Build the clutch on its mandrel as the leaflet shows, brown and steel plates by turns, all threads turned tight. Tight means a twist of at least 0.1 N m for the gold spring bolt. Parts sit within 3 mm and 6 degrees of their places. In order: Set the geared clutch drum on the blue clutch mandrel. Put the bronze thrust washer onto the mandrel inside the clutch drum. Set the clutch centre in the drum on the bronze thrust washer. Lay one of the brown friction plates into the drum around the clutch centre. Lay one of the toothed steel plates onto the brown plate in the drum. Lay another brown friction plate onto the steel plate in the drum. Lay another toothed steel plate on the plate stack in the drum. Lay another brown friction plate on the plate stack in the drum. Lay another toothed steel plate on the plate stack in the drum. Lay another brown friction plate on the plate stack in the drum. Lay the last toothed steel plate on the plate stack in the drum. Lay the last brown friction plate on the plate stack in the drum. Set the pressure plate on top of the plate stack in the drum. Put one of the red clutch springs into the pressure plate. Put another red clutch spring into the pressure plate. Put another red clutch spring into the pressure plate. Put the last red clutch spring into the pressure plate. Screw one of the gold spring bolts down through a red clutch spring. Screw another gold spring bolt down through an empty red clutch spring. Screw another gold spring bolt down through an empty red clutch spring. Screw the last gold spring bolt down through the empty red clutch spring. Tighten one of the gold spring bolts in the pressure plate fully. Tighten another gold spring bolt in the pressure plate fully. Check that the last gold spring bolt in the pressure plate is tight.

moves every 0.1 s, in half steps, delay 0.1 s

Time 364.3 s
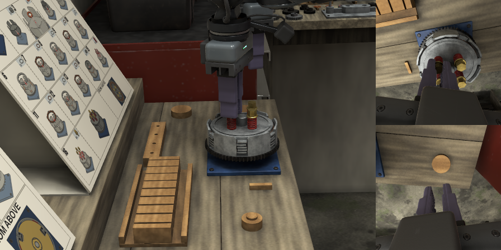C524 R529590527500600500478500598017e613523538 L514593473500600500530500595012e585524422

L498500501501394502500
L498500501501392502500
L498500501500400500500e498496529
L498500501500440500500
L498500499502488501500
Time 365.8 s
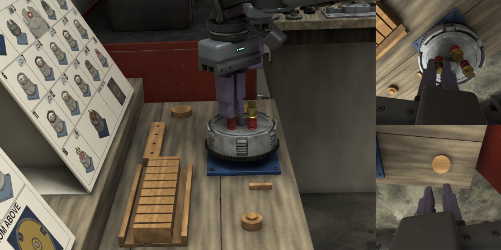C524 R529590527500600500478500598017e613523538 L514593473501600500584499554012e585524419

L498500501500610500500
L499500502501610502500
L499500502502610501500
L499500502500610500500
L499500502499610502500e483498495
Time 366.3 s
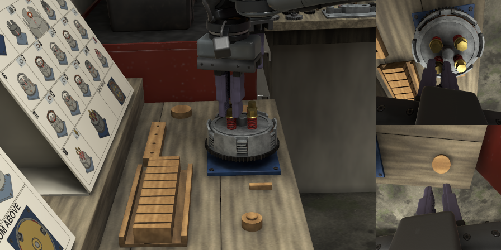C524 R529590527500600500478500598017e613523538 L514593473501600500589499455012e582524417

L499500502500610500500
L499500502500608500500
L500500500500608500500
L500500500502608501500
L500500500500606500500
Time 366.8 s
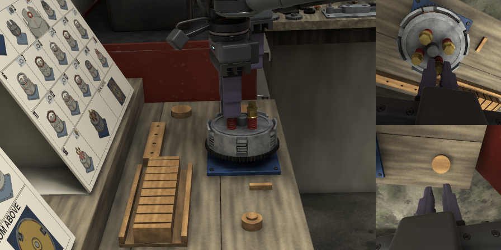C524 R529590527500600500478500598017e613523538 L514593473501600500505500400012e575523416

L500500500499606502500
L500500500499600502500
L500500500500562500500
hold
hold
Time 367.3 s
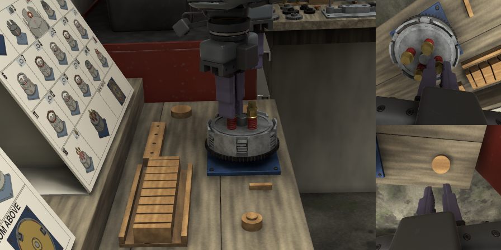C524 R529590527500600500478500598017e613523538 L514593474500600500432500426012e563520413

L500500500500500500510
L498500499500500500509e508502502
Le508502502
hold
hold
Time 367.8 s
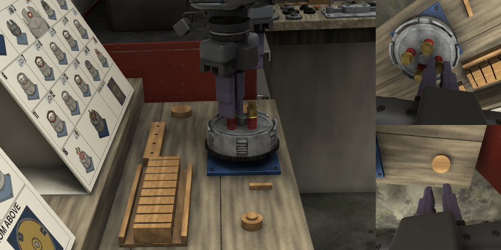C524 R529590527500600500478500598017e613523538 L514593474500600500432500426013e564520413

hold
L502500501500492500500
L502500501500456500500
L500500500500418500500
L500500500500402500500
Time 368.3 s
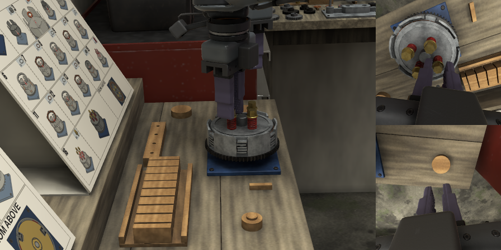C524 R529590527500600500478500598017e613523538 L514593473500600500444500417021e566521413

L500500500500398500500
L500500500499398502500
L500500500499398502500
L500500500500400500500
L500500500500400500500
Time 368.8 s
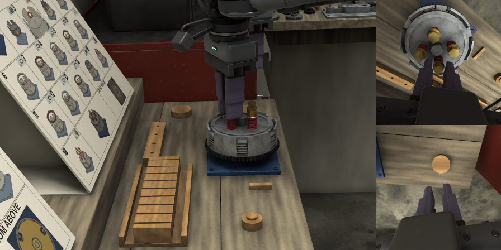C524 R529590527500600500478500598017e613523538 L514593473500600500546500411021e576523416

L500500500499400502500
L502500501500400500500
L500500500500398500500
L499500502500398500500
L500500500500400500500
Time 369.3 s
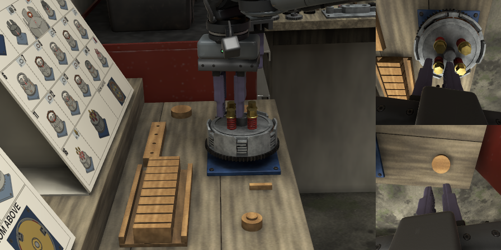C524 R529590527500600500478500598017e613523538 L514594474501600500599499489021e582524417

L500500500498400499500
L500500500498398499500
L500500500499406502500
L500500500499444502500
L500500500500482500500
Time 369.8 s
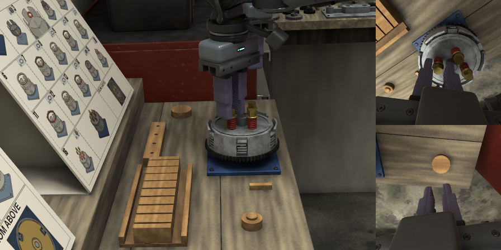C524 R529590527500600500478500598017e613523538 L514594474500600500570500572021e585524419

hold
L500500500500500500479
hold
hold
hold
hold
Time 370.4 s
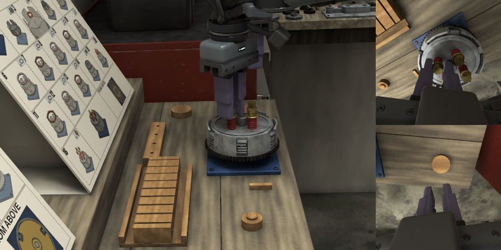C524 R529590527500600500478500598017e613523538 L514593474500600501567500574013e585524420

hold
L500500500500508500500
L500500500500542500500
L500500500500580500500
L500500500500596500500
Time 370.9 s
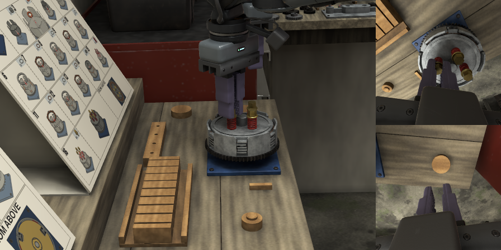C524 R529590527500600500478500598017e613523538 L514594474500600501577499564012e585524419

L500500500500598500500
L500500500499598502500
L498500499499598502500
L498500499500598500500
L498500499500598500500e488500497
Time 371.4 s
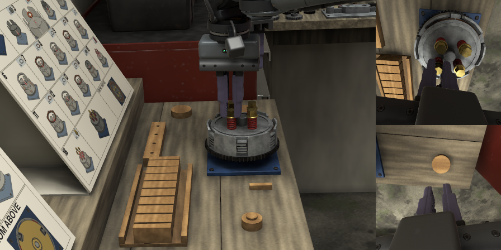C524 R529590527500600500478500598017e613523538 L514594474500600500597500475012e582524417

L498500499499598502500
L498500499499594502500
L498500499500574500500
L498500499500552500500
L498500499500544500500
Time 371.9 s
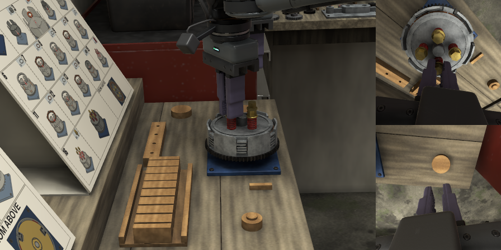C524 R529590527500600500478500598017e613523538 L514594474501600500544500410012e578524416

L498500499500542500500
L498500499499542502500
L498500499499540502500
L498500499500524500500
hold
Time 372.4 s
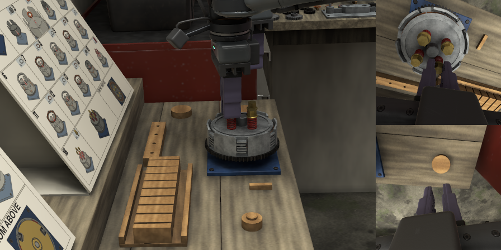C524 R529590527500600500478500598017e613523538 L514594473500600500507500400013e574523415

L500500500500502500500
hold
L500500500500500500508
L500500500500490500500
L500500500500480500500
L500500500500474500500
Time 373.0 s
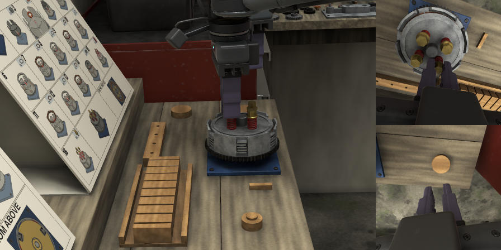C524 R529590527500600500478500598017e613523538 L514594473500600500509500400013e574523415

L500500500500472500500
L500500500500474500500
L500500500500474500500
L500500500500466500500
L500500500500458500500
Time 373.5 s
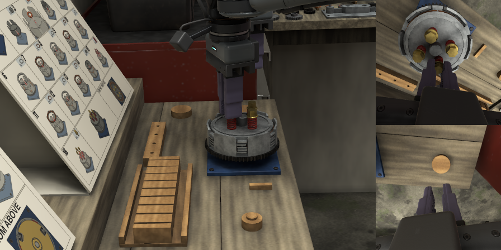C524 R529590527500600500478500598017e613523538 L514594473500600500535500406013e576523416

L499500502500454500500
L499500502500458500500
L499500502500474500500
hold
hold
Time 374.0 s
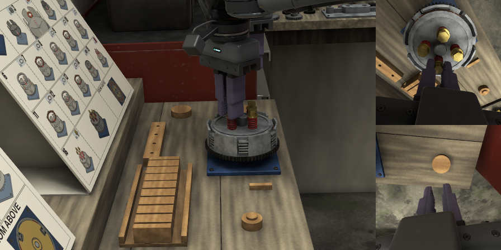C524 R529590527500600500478500598017e613523538 L514594473501600500563499422014e579524416

L499500502500500500510
L499500502500500500507
hold
hold
hold
hold
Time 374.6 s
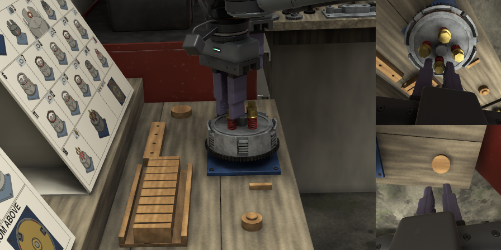C524 R529590527500600500478500598017e613523538 L514594473501600500563499423021e578524416

hold
L500498500500494500500
L502494501500490500500
L501484504500488500500
L501474511500488500500
L500480521500482500500
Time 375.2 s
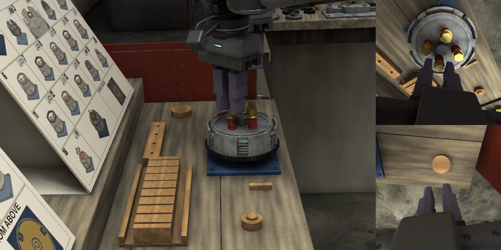C524 R529590527500600500478500598017e613523538 L514591474501600500569499428021e580524417

L502494528500474500500
L501498532499468502500
L501498532499470502500
L501500519500482500500
L500500506
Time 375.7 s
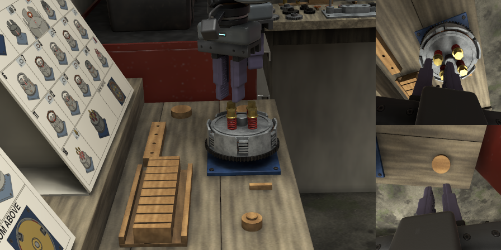C524 R529590527500600500478500598017e613523538 L514589481500600499584500445021e579523420

hold
hold
L502516501502502501500
L502532499502504501479
L502524499
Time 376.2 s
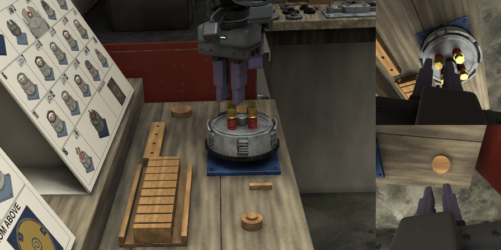C524 R529590527500600500478500598017e613523538 L515592482500600500585500447021e578523421

hold
hold
hold
hold
L500500500500508500500
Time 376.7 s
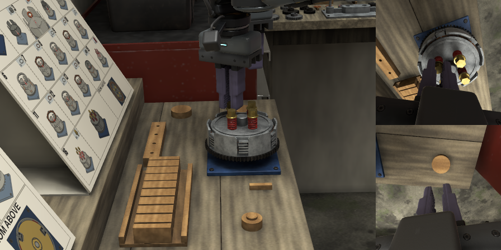C524 R529590527500600500478500598017e613523538 L515593482500600500584500446012e577523420

L500500500500538500500
L500500500500572500500
L500500500500586500500
L501500498500586500500e482496497
L501500498500568500500
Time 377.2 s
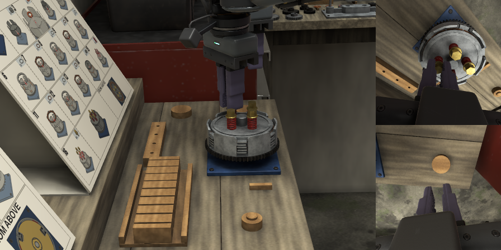C524 R529590527500600500478500598017e613523538 L515593482501600500544500410012e574523420

L501500498499550502500
L501500498499544502500
L499500498498542499500
L499500498498542499500
L499500498500540500500
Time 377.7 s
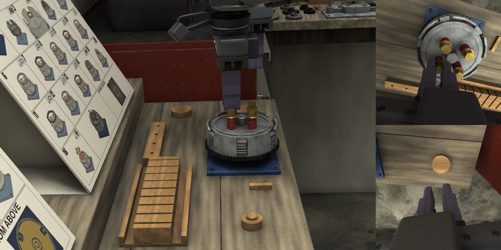C524 R529590527500600500478500598017e613523538 L515593482500600500499500400012e570522419

L501500498500526500500
hold
hold
L501500496498490499508
L501500496498480499500
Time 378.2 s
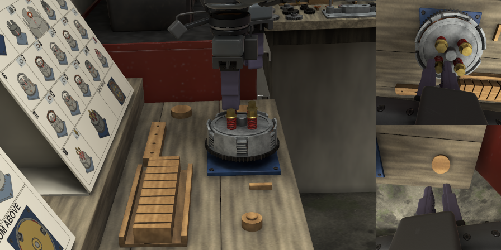C524 R529590527500600500478500598017e613523538 L515593482500600500485500401013e568521419

L501500498500476500500
L501500498500476500500
L501500498500476500500
L499500498500474500500
L499500498498466499500
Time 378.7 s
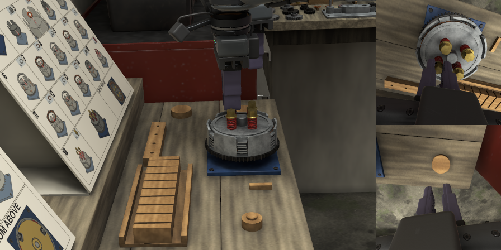C524 R529590527500600500478500598017e613523538 L515593482500600501507501400013e570522419

L499500498498458499500
L500500500500454500500
L502500501500456500500
L500500500500474500500
L500500500
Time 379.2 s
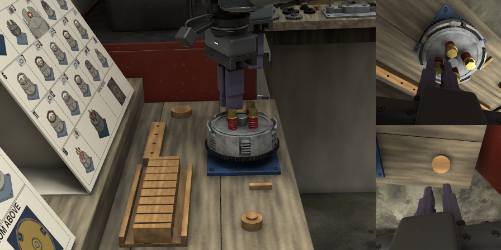C524 R529590527500600500478500598017e613523538 L515593482500600500543500410014e573523420

hold
hold
L500500500500500500510
L500500500500500500508
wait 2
L504492499500498500500
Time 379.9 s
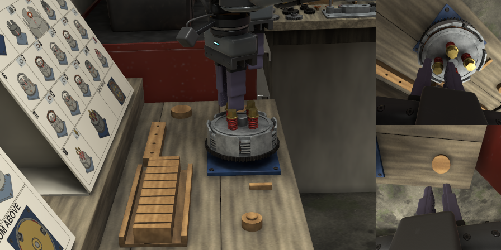C524 R529590527500600500478500598017e613523538 L515593482500600500544500410023e574523420

L513476500500496500500
L527474502500490500500
L544486500500480500500
L544496498500482500500
L523500499500492500500
